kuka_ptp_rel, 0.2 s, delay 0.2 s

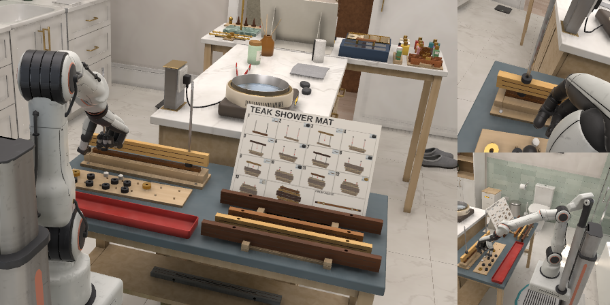R joints -17 -4 121 -16 32 33, 569 183 104, -2 29 -96, 97 -21 -9, 17, tips 25 39 154, 24 93 156, 9 62 105, -14 58 93, -30 55 84. Torso joints 284. Base. Camera -881 -625 856, 88 23 -41, 28 -96 7

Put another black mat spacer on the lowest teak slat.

PTP_REL {A1 -3.86, A2 -1.60, A3 4.66, A4 -15.08, A5 0.27, A6 21.92}
GRIP(17.0)
